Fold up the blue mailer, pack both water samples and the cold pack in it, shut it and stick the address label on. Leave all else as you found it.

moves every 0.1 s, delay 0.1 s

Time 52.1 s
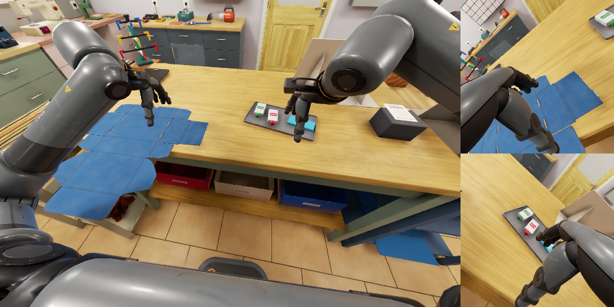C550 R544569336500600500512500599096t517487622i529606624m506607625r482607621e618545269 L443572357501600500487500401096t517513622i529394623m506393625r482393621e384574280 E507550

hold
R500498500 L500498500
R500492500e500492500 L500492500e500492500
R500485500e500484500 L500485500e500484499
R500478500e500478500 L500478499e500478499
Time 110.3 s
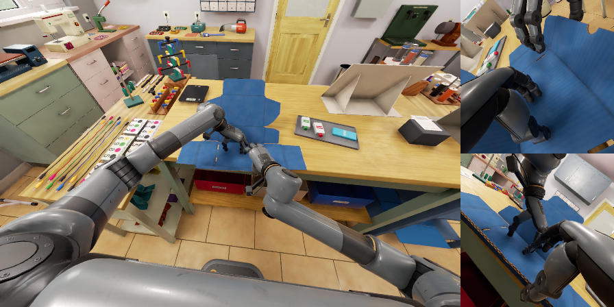C550 R518621344489590541480457588076t514499623i528591624m506591624r483591621e602604248 L506635370502600501400501507055t513490623i527419625m506419625r484419621e424588307 E507550

R500498516484515498500 Lt504488500
R501502512483514499500t504509501 Lt504490500i500505500
R503505510482514499500 L497515498t504493500i500503500
R504506510482513499500t504506501 Lt504494500i500502500m500501500
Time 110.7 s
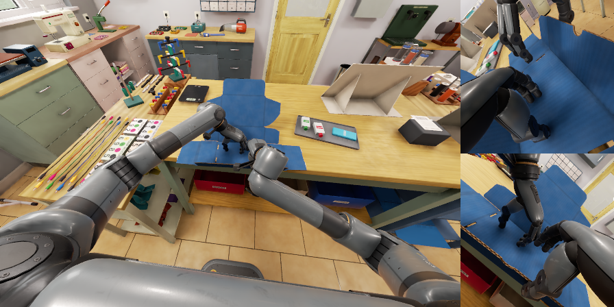C550 R520621348499599517502484599071t515504623i528591624m506591624r483591621e589607264 L506635370501600501400501508051t514488623i527420624m506420624r484419621e425588307 E507550

R503507509482512500500e480497523 Lt503496500i500501500m500499500
R501508507483508501500 Lt503497500
R500508505484503501500t503504501 Li500501500
R500509503484501501500t504504501 Lt503498500
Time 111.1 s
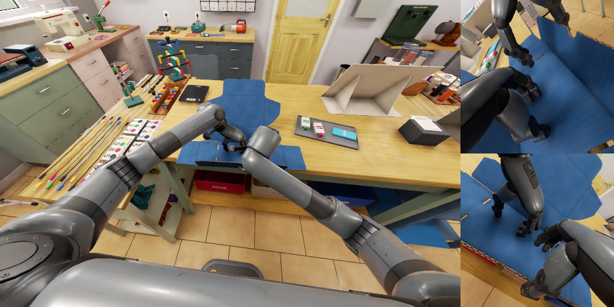C550 R521623349499600492512508599071t516504623i528591624m506591624r483591621e583606272 L506635370501600501400501508051t514487623i527420624m506420624r484419621e425588307 E507550

R499509503484501502500
R499509503484500502500 Lt503499500i500500501
R499510503485500502500t503505501
R499510503485501502500 Lt503499501
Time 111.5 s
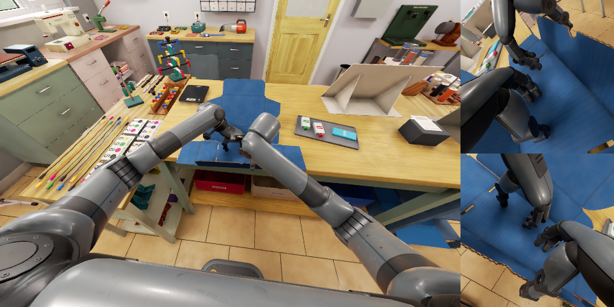C550 R521626348496595469512531594074t517501623i528591624m506591624r483591621e578604277 L506635370501600501400501508051t514488623i527420624m506420624r484419621e425588307 E507550

R500511503485501502500
R499513504491500501500
R499516505t503509501
R500518506499501500500
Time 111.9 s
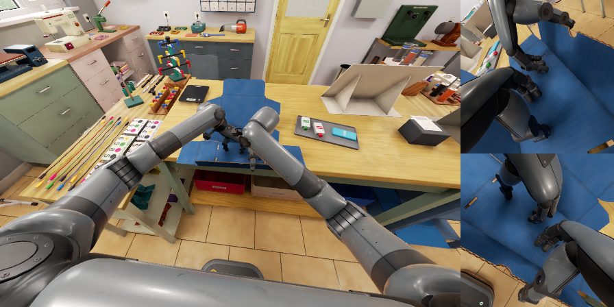C550 R521628348495590457511543590079t516495623i528591624m506591624r483591621e575604280 L506635371501600502400501508051t514487623i527420625m506419624r484419621e425588307 E507550

R501520506t504515502
R500518506t504516502
Rt505518502 Li500498500
Rt505519502
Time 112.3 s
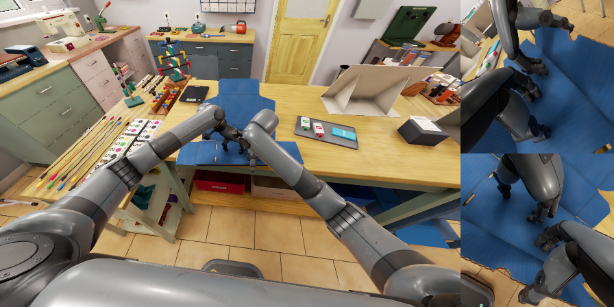C550 R521630349494591458511542590080t516495623i528591624m506591624r483591621e575604280 L506635371501600502400501508052t514489624i526422625m506419624r484419621e425589308 E507550

Rt505520502
Rt505520502i500500501
Rt505520502
R501511503t505521502 L499518501
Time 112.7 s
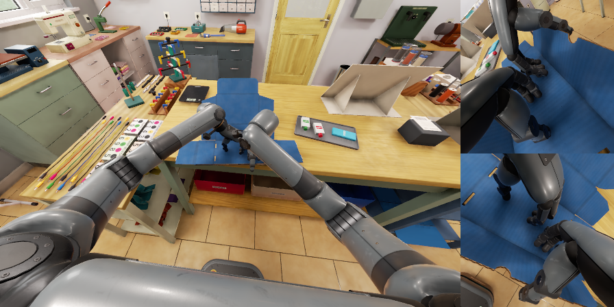C550 R521630349494591459511541591076t516498623i528590625m506591624r483591621e576604279 L506635371501600502400501508052t514489624i526421624m506420624r484419621e425588308 E507550

R501504503t505521501 L499522501
R501498508497504499500t505521501 L498523501
R500494516498509499500 L498524500
R500495522498509500500t504512500
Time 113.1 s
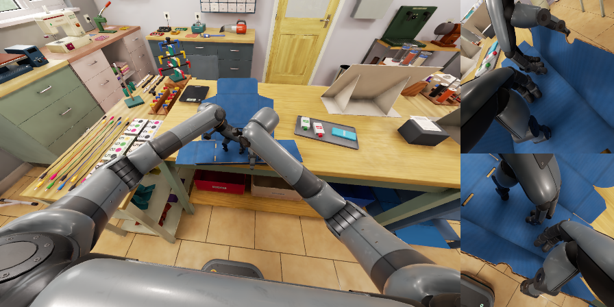C550 R521627350492590458516543589065t518510624i528591625m506591624r483591621e574603281 L506635371501600502400500508052t514490623i526422624m506421624r484419621e425588308 E507550

R499497525499505500500t503508500 L497524500498500501500
R499500526t503505500
R499503526t503502501 Lt503495500
R498507518499499500500t502500501
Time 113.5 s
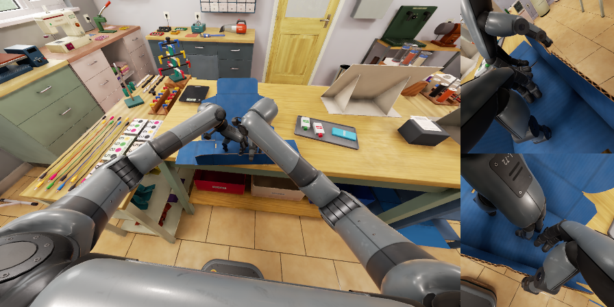C550 R521625358491590458520543588062t518513624i528591625m506591624r483591621e572600285 L506635371500600502400500508053t514491623i526422624m506421624r484419621e425588308 E507550

R498513504499496500500t502498501
R498518496499496500500t502498500
R498518497t501497500
R499517501499499500500t500498499i500500499
